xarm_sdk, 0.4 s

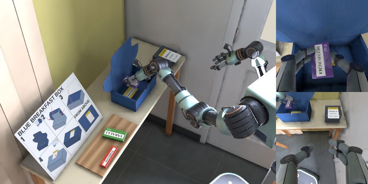R 489 -171 997, 65 28 -71, 39 -92 0, 35, tips 0 -27 146, 12 25 147, -12 25 147. L 748 194 917, 63 24 -74, 23 -97 -12, 42, tips 0 29 146, 12 -25 146, -12 -34 147. Base. Camera -260 1021 2248, 51 -44 -74, -65 -76 1
right.set_servo_cartesian([489.2, -170.8, 996.9, -179.8, -45.1, 22.9])
right.set_gripper_position(237)
right.move_thumb(0.0, -27.0, 145.5)
right.move_index(11.5, 25.4, 146.8)
right.move_middle(-11.5, 25.4, 146.8)
left.set_servo_cartesian([748.2, 194.4, 916.8, -170.6, -41.2, 7.0])
left.set_gripper_position(282)
left.move_thumb(0.0, 29.3, 145.7)
left.move_index(11.5, -25.3, 146.2)
left.move_middle(-11.5, -34.0, 146.6)
base.move(0.0, 0.0, 0.0)

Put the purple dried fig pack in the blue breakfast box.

right.set_servo_cartesian([489.5, -170.8, 996.8, -179.8, -45.1, 23.0])
right.set_gripper_position(243)
right.move_thumb(0.0, -26.9, 145.6)
right.move_index(11.5, 25.8, 146.9)
right.move_middle(-11.5, 25.7, 146.9)
left.set_servo_cartesian([753.6, 197.0, 852.5, -170.7, -41.2, 7.1])
left.set_gripper_position(263)
left.move_thumb(0.0, 27.4, 145.3)
left.move_index(11.5, -26.3, 146.2)
left.move_middle(-11.5, -31.0, 146.0)
base.move(0.1, -0.1, 0.0)
